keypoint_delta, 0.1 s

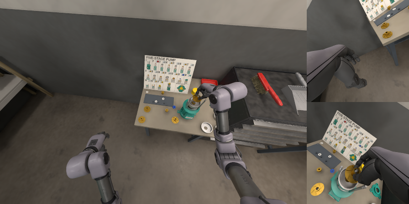R 288 547 348, -15 99 -2, -3 1 100, 4, tips 13 33 124, 22 60 125, 5 45 63, -12 43 56, -28 40 51. L -286 659 82, -5 100 -2, 12 -1 -99, 59, tips 15 -10 125, 24 -84 126, 5 -84 125, -14 -85 122, -36 -84 109. Base. Camera 1574, 0 87 49, 100 0 0

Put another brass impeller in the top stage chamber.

R500510501501500502499500493t508539480i497462477m500500500r500500500l500500499 L500500500501500496499500505t500500500i500500500m500500500r500500500l500500500 B500500500
